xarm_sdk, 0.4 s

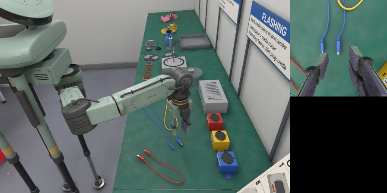R 715 -181 888, -1 0 -100, 89 45 0, 36. Base. Camera 653 -841 1525, -8 82 -57, 99 4 -9
arm.set_servo_cartesian([715.0, -180.5, 888.2, -179.7, -0.2, 116.5])
arm.set_gripper_position(253)
base.move(0.0, 0.0, 0.0)

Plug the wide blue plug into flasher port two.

arm.set_servo_cartesian([708.5, -179.2, 875.4, -186.5, 0.0, 116.6])
arm.set_gripper_position(125)
base.move(-0.1, 0.1, 0.0)
